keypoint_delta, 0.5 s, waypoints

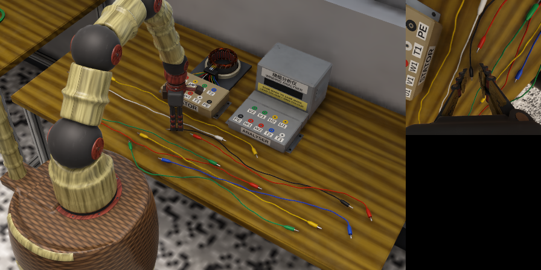R -83 1461 1425, 0 100 -1, -5 -1 -100, 28. Base. Camera 1511, 0 73 68, 100 -1 0

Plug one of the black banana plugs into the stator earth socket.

R504523507499500492502500508 B500500500
